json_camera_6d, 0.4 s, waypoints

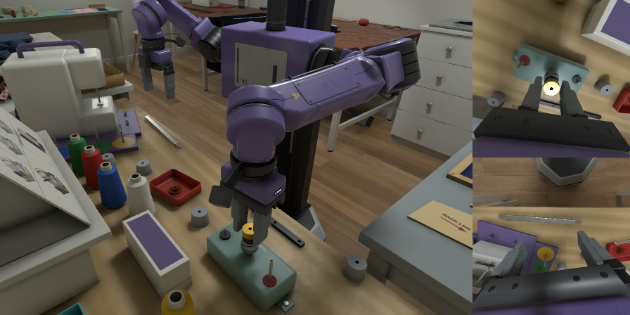R -235 -205 951, -1 85 53, 77 35 -54, 94. L 24 123 541, -1 85 53, -74 -36 56, 35. Base. Camera 498, 1 -85 -53
{"right": {"position": [-0.235, -0.205, 0.951], "rotation": [0.639, -0.406, 0.654, 0.769, 0.345, -0.538], "gripper": 0.094}, "left": {"position": [0.024, 0.123, 0.541], "rotation": [-0.670, 0.390, -0.632, -0.742, -0.361, 0.564], "gripper": 0.035}, "base": [0.000, 0.000, 0.000]}

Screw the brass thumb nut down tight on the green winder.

{"right": {"position": [-0.235, -0.205, 0.951], "rotation": [0.639, -0.405, 0.654, 0.769, 0.345, -0.538], "gripper": 0.094}, "left": {"position": [0.023, 0.122, 0.541], "rotation": [0.136, 0.527, -0.839, -0.991, 0.065, -0.119], "gripper": 0.035}, "base": [0.000, 0.000, 0.000]}
